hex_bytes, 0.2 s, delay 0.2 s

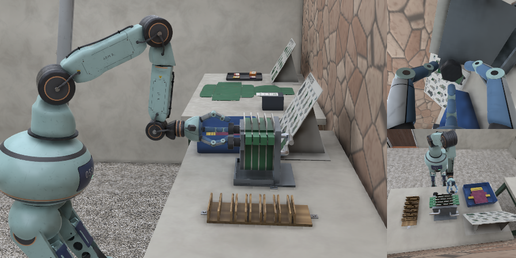R 111 489 1786, 99 -1 -11, 3 98 21, 58, tips 0 -37 147, 32 19 147, -32 19 147. Base. Camera 1429, 0 26 96, 100 1 0

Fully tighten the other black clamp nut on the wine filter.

7FD7FF806800800800CFE80085C8007B37D380084D7D3801800800800
